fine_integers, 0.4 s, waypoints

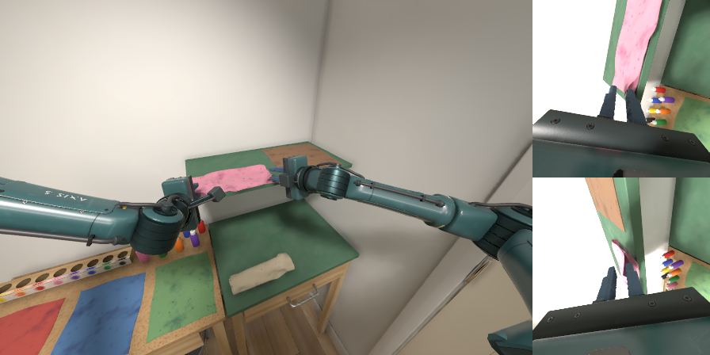R 589 -145 1192, 86 40 -31, -32 -6 -95, 18. L 543 87 1190, 95 -7 -31, -32 -6 -95, 18. Base. Head -12 30. Camera 118 -19 1461, 85 -18 -50, -21 -98 0
58894,-14540,119174,-15999,11186,-7128,1774,54306,8739,119010,-14662,14616,-11390,1785,0,0,0,-2088,5246

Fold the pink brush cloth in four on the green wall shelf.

56885,-15170,119542,-15997,11180,-7139,1774,51998,8417,119681,-14886,14662,-11269,2385,-2,-2,0,-2089,5263
